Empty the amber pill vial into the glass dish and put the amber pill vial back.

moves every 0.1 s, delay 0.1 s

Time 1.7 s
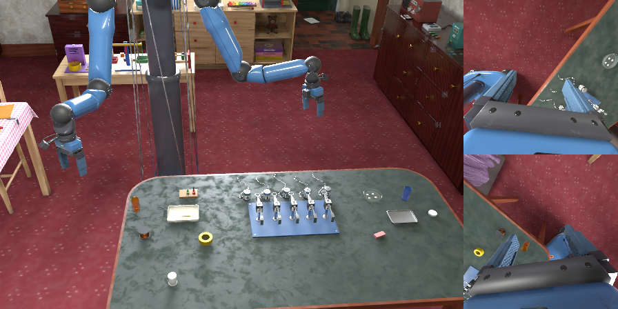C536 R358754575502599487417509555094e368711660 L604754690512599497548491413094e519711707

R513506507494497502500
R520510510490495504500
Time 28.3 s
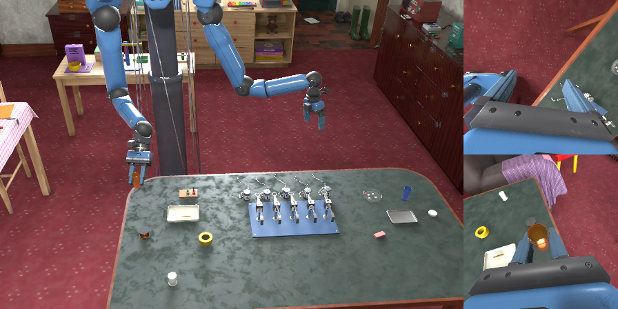C536 R412777583494560420400501508033e375737699 L606771689513599497548491413094e522729705

B499495499
hold
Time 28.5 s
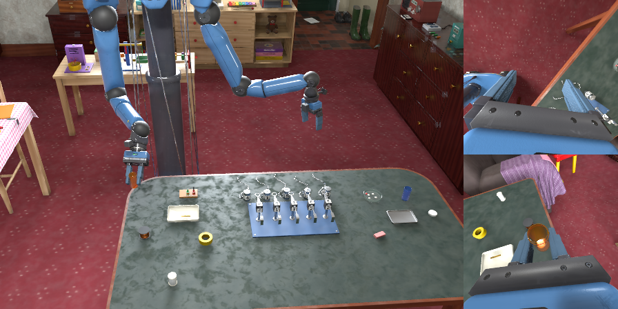C536 R409777583494560420400501508033e373737699 L604771689513599497548491413094e519729705

hold
hold
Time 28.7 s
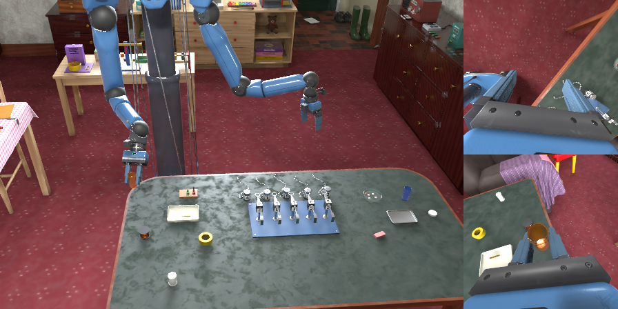C536 R409777583494560420400500508033e373737699 L603771689513599497548491413094e519729705

hold
hold
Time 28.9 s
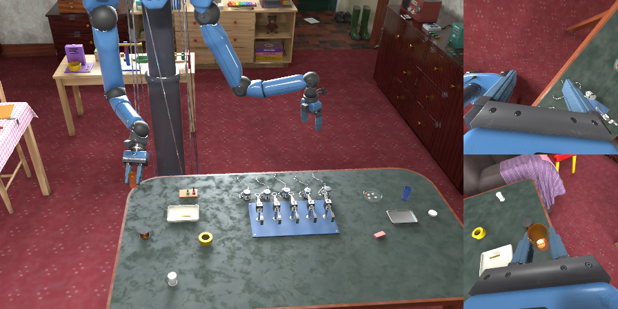C536 R409777583494560420400500508033e373737699 L604772689512599497548491413094e519729705

R499501500
R499506501
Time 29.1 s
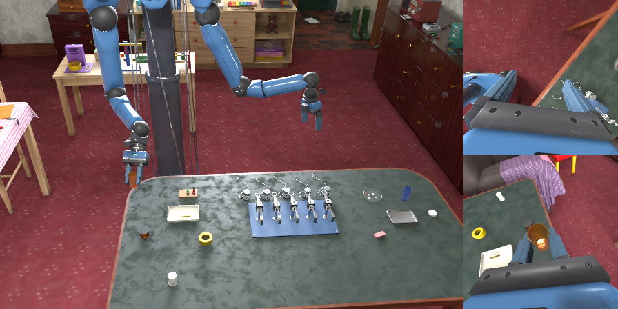C536 R409777583494560420400500508033e373737699 L604772689512599497548491413094e519729705

R499514501
R499528501
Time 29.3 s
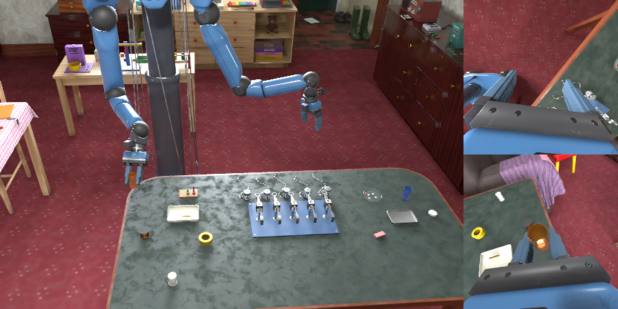C536 R409778583494560420400500508033e373737699 L603772689512599497548491413094e519729705

R498539502
R498545503
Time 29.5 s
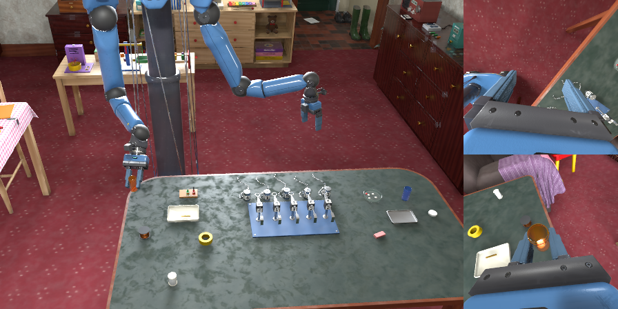C536 R408784583494560420400500508033e373737699 L603772689512599497548491413094e519729705

R498546503
R498542502
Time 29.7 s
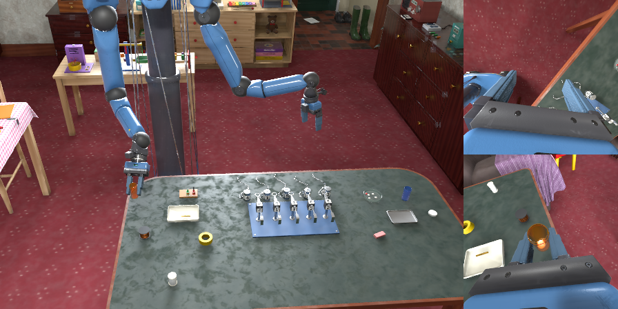C536 R408794584494560420400500508033e374737698 L603772689512599497548491413094e519729705

R498535502
R499524501
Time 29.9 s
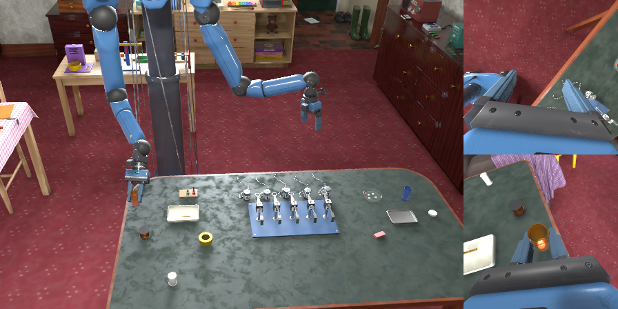C536 R408803584494559420400500508033e375737695 L603772689512599497548491413094e519729705

R500514501
R500506501
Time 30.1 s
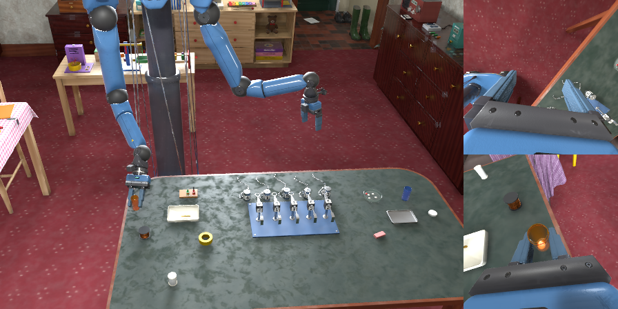C536 R407809584494559420400500508033e376737693 L603772689512599497548491413094e519729705

hold
hold
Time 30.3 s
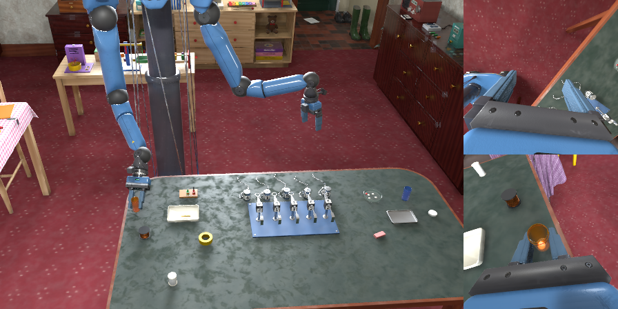C536 R407811585494560420400500508033e376737693 L603772689512599497548491413094e519729705

R500500500500500500520
hold
hold
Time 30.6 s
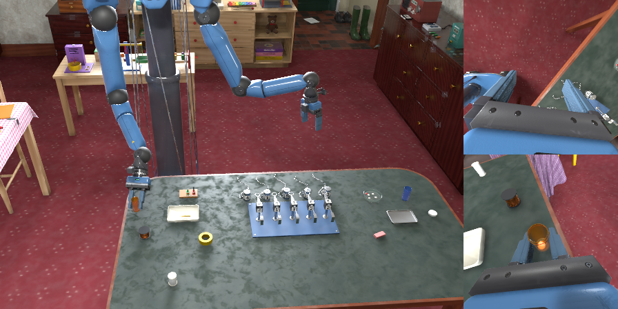C536 R407811585494560420400500508033e377737693 L603772689512599497548491413094e519729705

hold
hold
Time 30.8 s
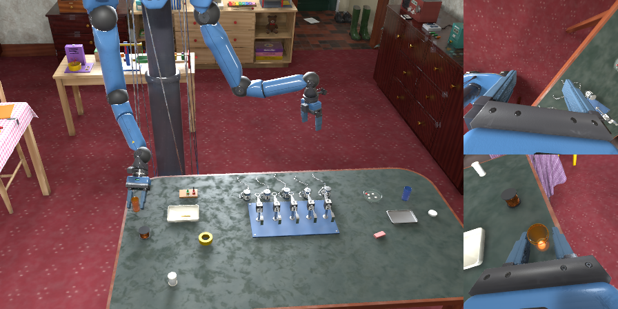C536 R407811585494560420400500508052e377737693 L603772689512599497548491413094e519729705

hold
R500499500500500500519
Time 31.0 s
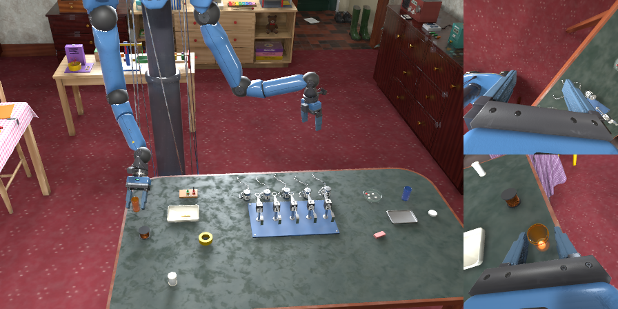C536 R407811585494560420400500508053e377737693 L603772689512599497548491413094e519729705

R500496504
R501492510
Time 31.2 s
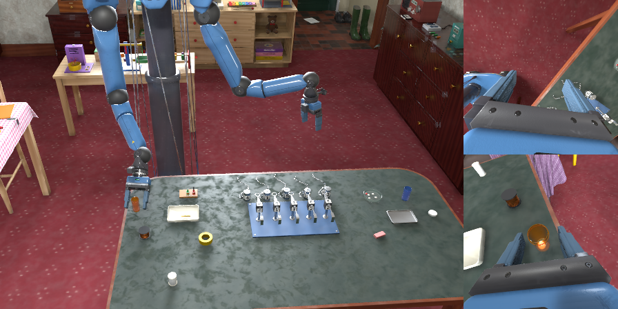C536 R407811585494560420400500508072e377737693 L603772689512599497548491413094e519729705

R501485520
R502478529
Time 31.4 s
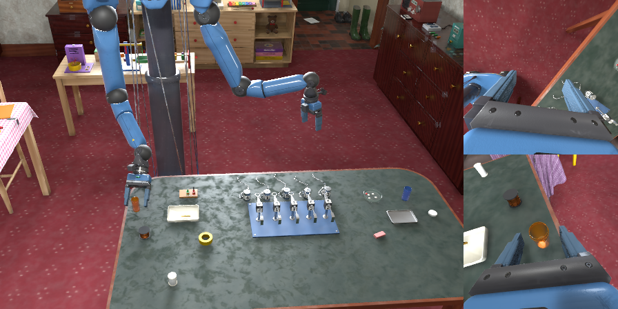C536 R408808588494560420400500508072e375737695 L603772689512599497548491413094e519729705

R502471533
R502466534
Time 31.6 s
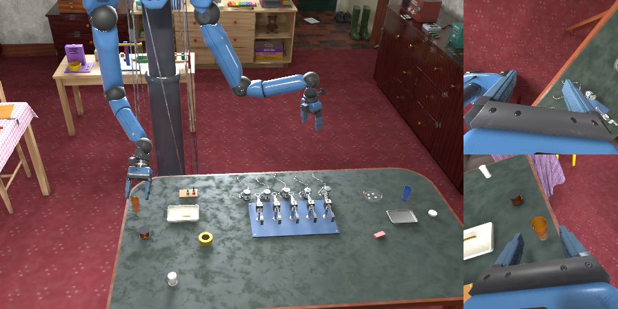C536 R408803595494560420400500508072e371737701 L603772689512599497548491413094e519729705

R502466530
R502468523
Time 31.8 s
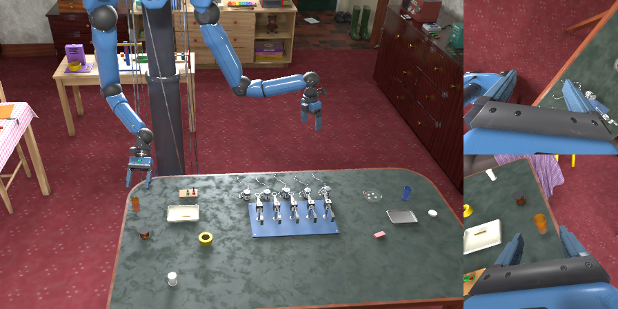C536 R409795602494560420400500508072e366736707 L603772689512599497548491413094e519729705

R501476515
R500485508
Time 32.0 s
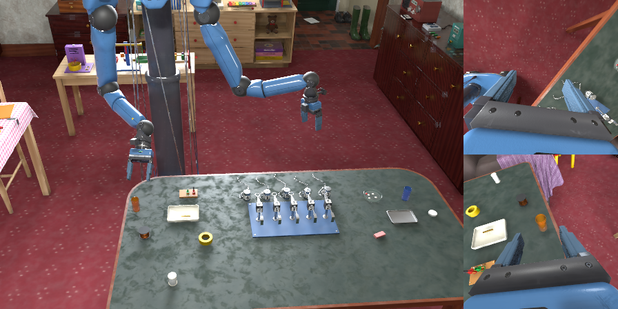C536 R409788607494560420400500508072e362735711 L603772689512599497548491413094e519729705

R500493504
R500498501500501500500
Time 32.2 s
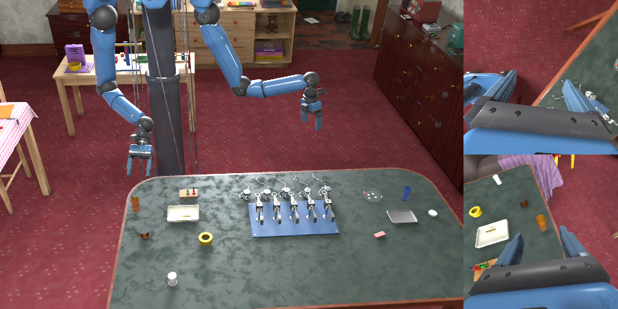C536 R409786608494560420400500508072e360735712 L603772689512599497548491413094e519729705

hold
hold
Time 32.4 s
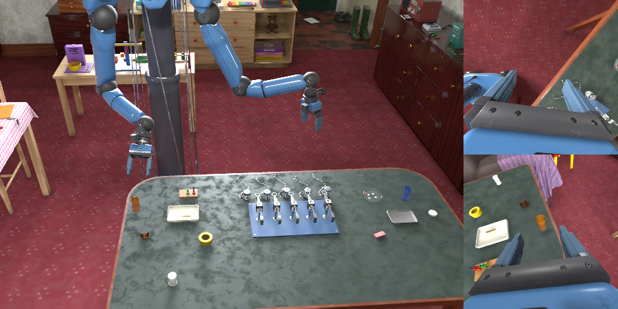C536 R409786608493560420400500509072e360735712 L603772689512599497548491413094e519729705

hold
hold
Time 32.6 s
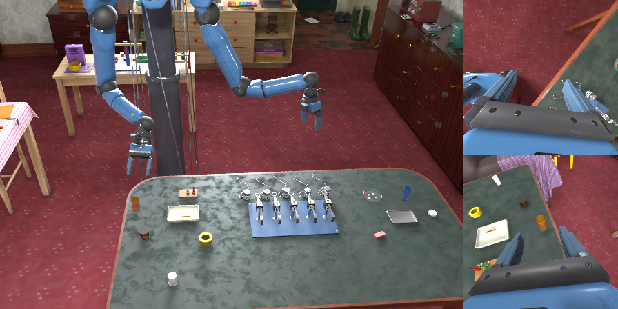C536 R409786608493560420400500509072e360735712 L603772689512599497548491413094e519729705

hold
hold
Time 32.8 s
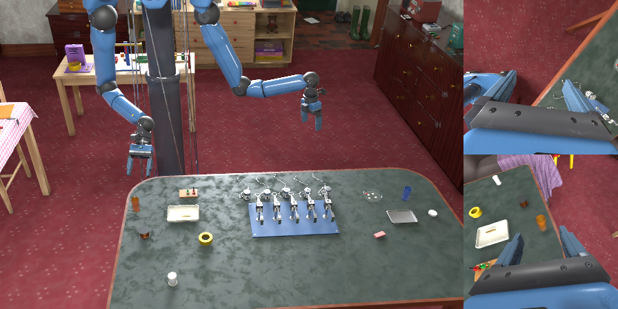C536 R409786608493560420400500509072e360735712 L603772689512599497548491413094e519729705

hold
hold
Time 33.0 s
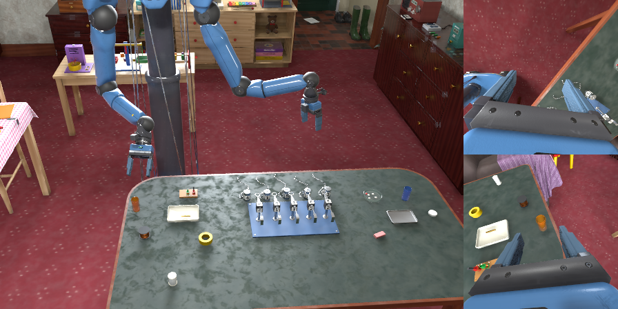C536 R409786608493560420400500509072e360735712 L603772689512599497548491413094e519729705

hold
hold
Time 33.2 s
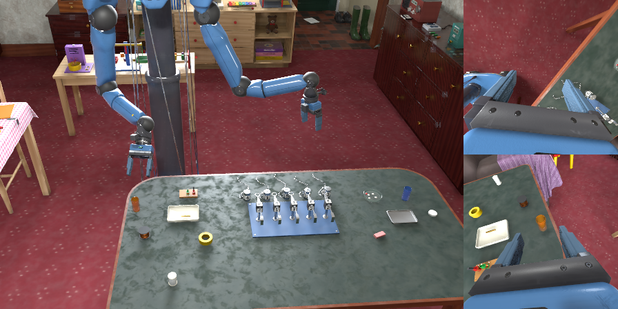C536 R409786608493560420400500509072e360735712 L603772689512599497548491413094e519729705

done
